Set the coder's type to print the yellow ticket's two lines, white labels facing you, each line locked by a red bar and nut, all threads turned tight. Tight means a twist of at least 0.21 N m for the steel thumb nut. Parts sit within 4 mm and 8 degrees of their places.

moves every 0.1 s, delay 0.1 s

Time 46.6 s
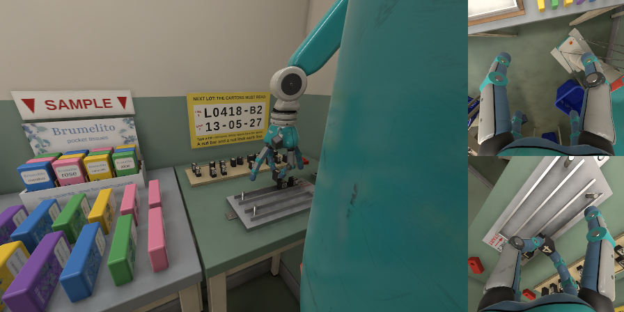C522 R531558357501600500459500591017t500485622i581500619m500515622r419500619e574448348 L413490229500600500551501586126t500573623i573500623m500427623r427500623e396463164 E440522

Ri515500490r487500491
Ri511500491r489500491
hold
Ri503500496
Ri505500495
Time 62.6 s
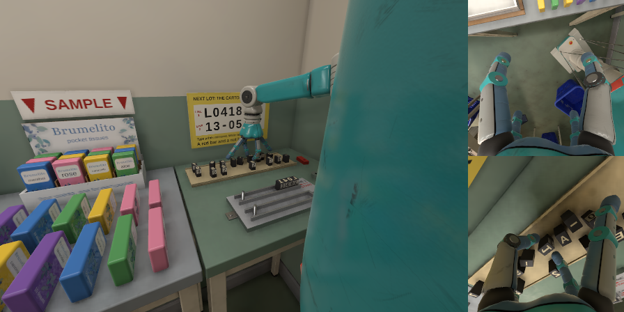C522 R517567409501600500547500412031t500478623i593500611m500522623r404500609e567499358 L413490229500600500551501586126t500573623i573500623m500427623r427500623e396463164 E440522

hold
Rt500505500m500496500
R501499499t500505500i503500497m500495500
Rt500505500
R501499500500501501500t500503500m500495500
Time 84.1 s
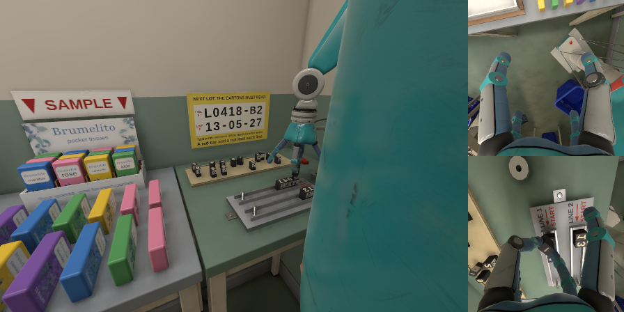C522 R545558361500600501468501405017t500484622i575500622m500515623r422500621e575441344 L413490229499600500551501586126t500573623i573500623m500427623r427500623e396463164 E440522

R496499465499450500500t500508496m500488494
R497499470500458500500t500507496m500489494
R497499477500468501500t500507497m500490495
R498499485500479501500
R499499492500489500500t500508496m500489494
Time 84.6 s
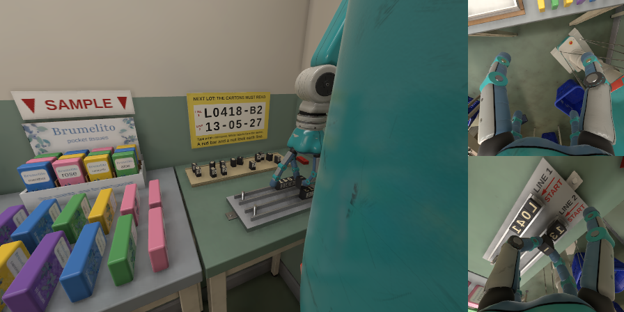C522 R543558347500600500538500407017t500484622i575500622m500515622r422500621e572438343 L413490229499600500551501586126t500573623i573500623m500427623r427500623e396463164 E440522

hold
R501499499m500490495
R501499500500500500500m500489495
Rt500509496m500487494
Rm500486493
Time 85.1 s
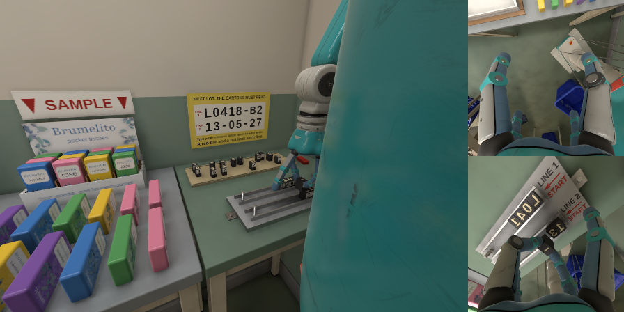C522 R542558346500600500541500409017t500484622i575500622m500515622r422500621e572438343 L413490229500600500551501586126t500573623i573500623m500427623r427500623e396463164 E440522

hold
Rm500487494
hold
Rt500508496m500489495
Rt500507497m500490495
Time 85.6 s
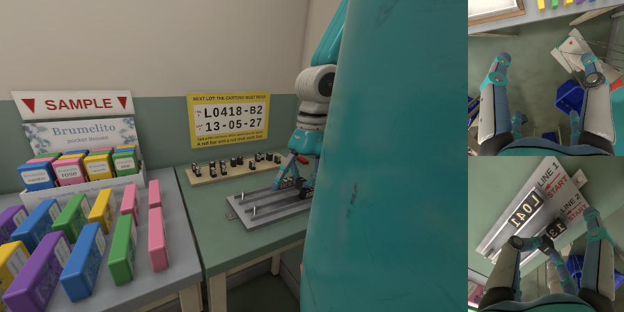C522 R542558346500600500541500409017t500484622i575500622m500515623r422500621e572439343 L413490229500600500551501586126t500573623i573500623m500427623r427500623e396463164 E440522

hold
R501499499t500506497m500491496
R501501498m500492496
R501505498t500505498i501500500m500493497
R500509499r499500499
R500512500t500506497m500492496
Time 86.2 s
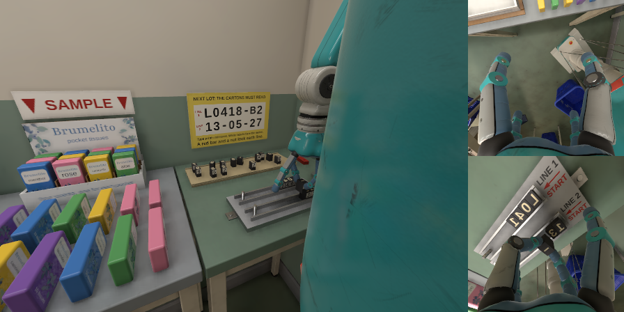C522 R543560346500600500541500409018t500484623i576500622m500515623r422500621e574442345 L413490229500600500551501586126t500573623i573500623m500427623r427500623e396463164 E440522

R500513500r500500499
R501511500i501500500m500493497r501500500
R503507501
R503504501i499500500m500490495r502500501
R501502500t500506497i500500499
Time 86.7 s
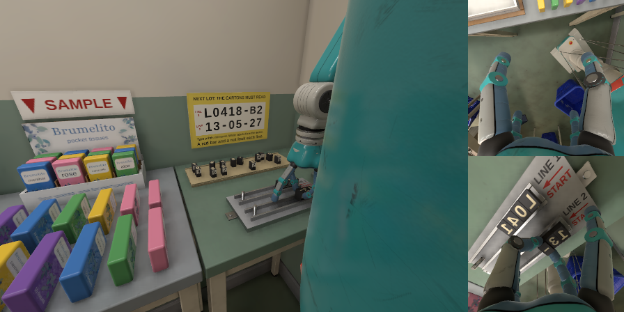C522 R543566346500600500541500409018t500484622i577500622m500515623r422500621e577449348 L413490229500600500551501586126t500573623i573500623m500427623r427500623e396463164 E440522

Rt500507497
Ri499500500m500489495
Rt500508496m500488494
Ri499500501
hold
Rt500504498m500494497
Rt500499500m500499500
Rt500498500i500500499m500501500
Rt500497500m500503500
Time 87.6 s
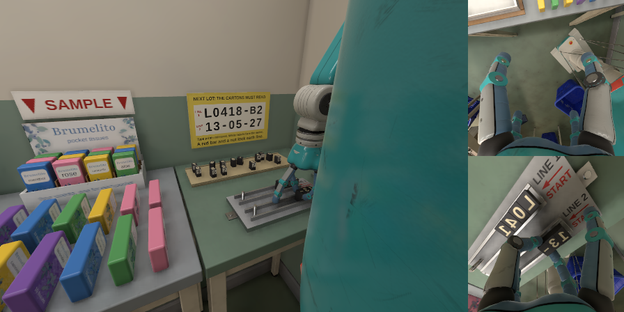C522 R543567346500600500541500409020t500483622i575500622m500516623r424500621e577449348 L413490229500600500551501586126t500573623i573500623m500427623r427500623e396463164 E440522

Rt500497500m500503500
Ri502500499m500503500r499500499
Ri508500496m500503500r491500495
Ri514500493r488500494
R501495500i512500493r485500491
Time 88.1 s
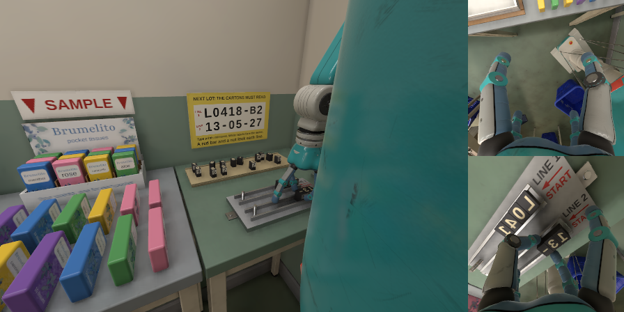C522 R543567346500600500541500409027t500480622i582500618m500520623r417500618e577449348 L413490229500600500551501586126t500573623i573500623m500427623r427500623e396463164 E440522

R501489500t500499501i512500492r489500492
R498487501500501500500i508500494r492500494
R493490504500502500500i506500495m500501500r495500496
R485494511500504500500i504500497
R476497520500507500500r499500499
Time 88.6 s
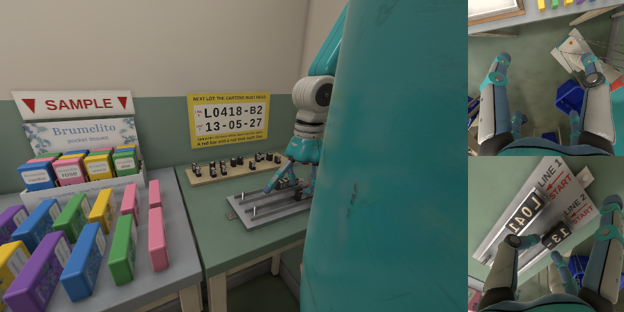C522 R540562349500600500538500407029t500479623i595500609m500521623r404500609e575446347 L413490229499600500551501586126t500573623i573500623m500427623r427500623e396463164 E440522

R466498527500509500500
R458498532500511500500
R454499535500513500500r498500498
R453499537500514500500
R453499537500513500500
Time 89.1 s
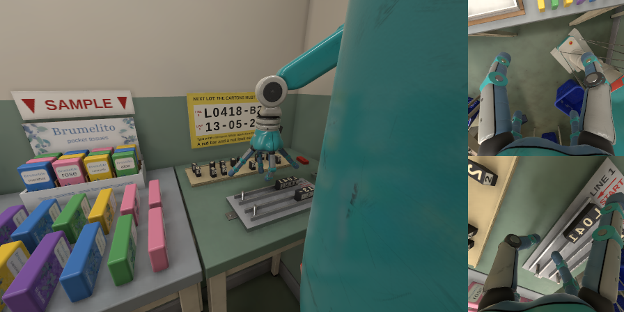C522 R517562367500600500517500401029t500479623i596500608m500521623r406500610e581477354 L413490229499600500551501586126t500573623i573500623m500427623r427500623e396463164 E440522

R453499535500513500500
R452499535501513500500
R453499536501513500500
R456498533501512500500
R462498529501510500500
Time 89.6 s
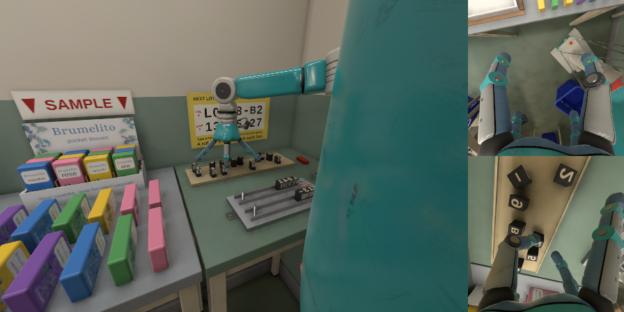C522 R492562386500600500493500400029t500479623i596500608m500521623r405500610e558500360 L413490229499600500551501586126t500573623i573500623m500427623r427500623e396463164 E440522

R472499522501508500500
R483499514501505500500
R492498508501503501500
hold
R500499500
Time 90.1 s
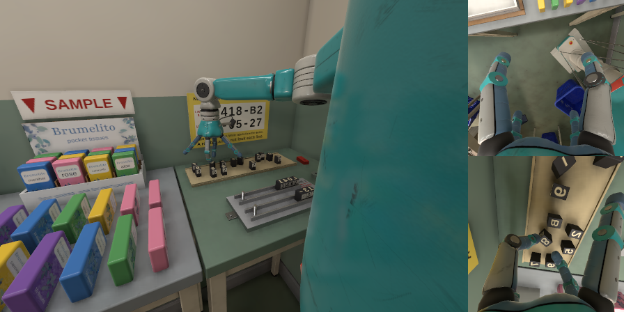C522 R482562393500600500484500401029t500479623i596500608m500521623r405500610e547503360 L413490229499600500551501586126t500573623i573500623m500427623r427500623e396463164 E440522

hold
hold
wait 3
R501501500
R501504500500501500500
R500507500
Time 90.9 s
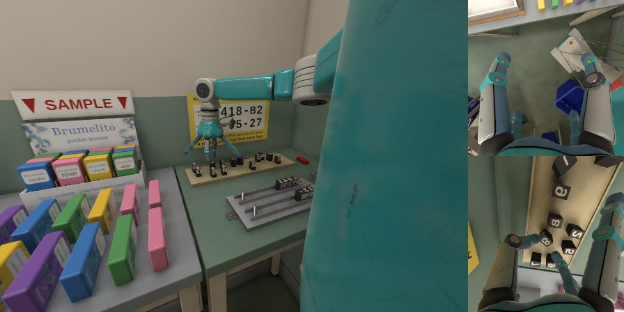C522 R483563393500600501484501401029t500479623i596500608m500521623r405500610e547504360 L413490229500600500551501586126t500573623i573500623m500427623r427500623e396463164 E440522

R500509500
R501508500
R501506500
hold
hold
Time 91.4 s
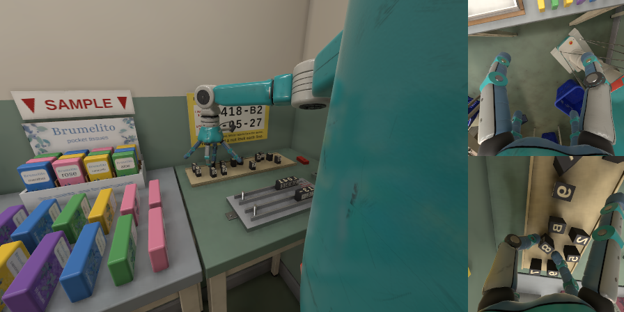C522 R482567393500600500483500401029t500479623i596500608m500521623r405500610e546506360 L413490229500600500551501586126t500573623i573500623m500427623r427500623e396463164 E440522

hold
hold
Rt500505500m500497501r498500498
Rm500496501
Rm500495500
Rt500504498m500494497r499500499
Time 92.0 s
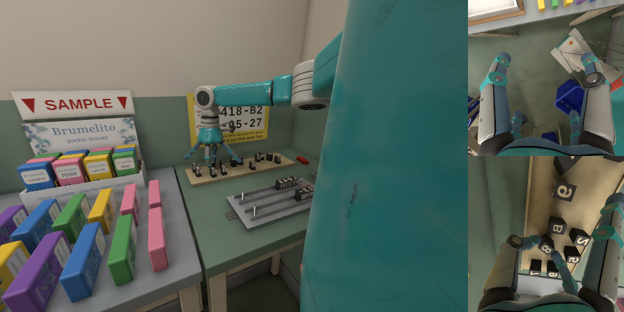C522 R482567393500600501483500401023t500483623i596500608m500519624r405500610e546506360 L413490229500600500551501586126t500573623i573500623m500427623r427500623e396463164 E440522

R501498499t500501500m500498500r497500498
R501492499m500499500
R501485500t500501500m500499500r498500498
R500480500t500505497i499500501m500492496r501500501
R501479499t500508496i495500504m500489494r505500504
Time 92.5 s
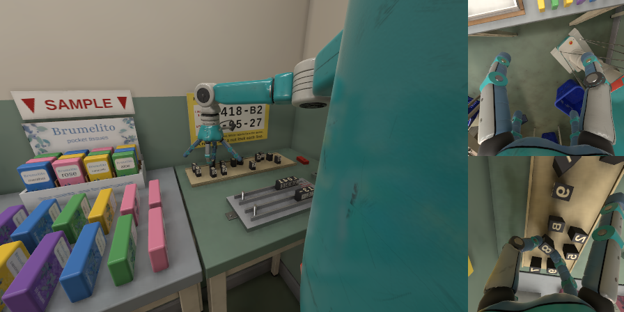C522 R483563393500600501483501401020t500484623i596500608m500517623r404500608e547503360 L413490229500600500551501586126t500573623i573500623m500427623r427500623e396463164 E440522

R503484497500504500500t500505497i493500505m500492496
R507490494500511500500t500506497m500491496r505500504
R514495489499521500500t500508496i495500504m500488495r505500504
R521498485499530500500t500510496i494500504m500486494r505500504
R527499480500539500500t500510495m500486493r506500504
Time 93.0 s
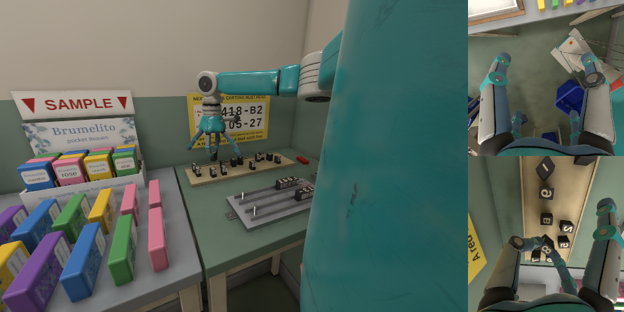C522 R487558390500600500461500408017t500485622i589500614m500515622r410500614e555501360 L413490229500600500551501586126t500573623i573500623m500427623r427500623e396463164 E440522

R530499477500546499500t500509496i494500504r506500504
R532499475499550500500t500507497i494500503m500489495r506500504
R532499475499550500500t500506497i494500503m500491496r506500503e534483494
R532498476499550500500t500505498i495500503m500493497r503500502
R532498476500550500500m500494497
